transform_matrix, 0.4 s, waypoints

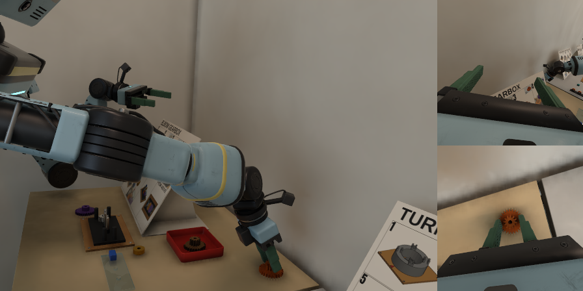R 718 -219 28, 44 4 -90, 9 -100 0, 36. L 515 264 348, 84 -53 -6, -54 -82 -18, 110. Base. Camera 367 -894 428, 29 94 -19, 96 -28 7
right matrix: 0.895 0.088 0.437 0.718 0.080 -0.996 0.036 -0.219 0.438 0.002 -0.899 0.028; gripper: 0.036
left matrix: -0.045 -0.536 0.843 0.515 -0.184 -0.825 -0.534 0.264 0.982 -0.180 -0.061 0.348; gripper: 0.110
base: 0.000 0.000 0.000

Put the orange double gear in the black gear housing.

right matrix: 0.895 0.088 0.437 0.718 0.080 -0.996 0.037 -0.219 0.438 0.002 -0.899 0.033; gripper: 0.020
left matrix: -0.045 -0.536 0.843 0.516 -0.184 -0.825 -0.534 0.264 0.982 -0.180 -0.061 0.348
